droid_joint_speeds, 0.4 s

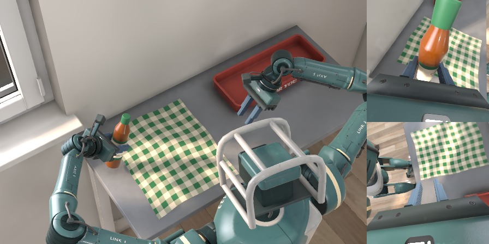R joints 147 67 -121 118 -41 76 -40, 346 -192 208, 1 53 -85, 100 -5 -2, 30. L joints 121 48 -127 91 -25 47 -68, 533 150 117, 17 -73 -66, -98 -19 -4, 48. Torso joints 259. Base. Camera -471 592 1686, 49 -33 -80, -56 -83 1

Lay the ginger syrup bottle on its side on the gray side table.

[0.00, 0.00, 0.00, 0.00, 0.00, 0.00, 0.00, 0.73, 0.20, -0.33, -0.03, 0.19, -0.65, 0.14, 0.72, 0.66, 0.000, 0.000, 0.000, 0.000]
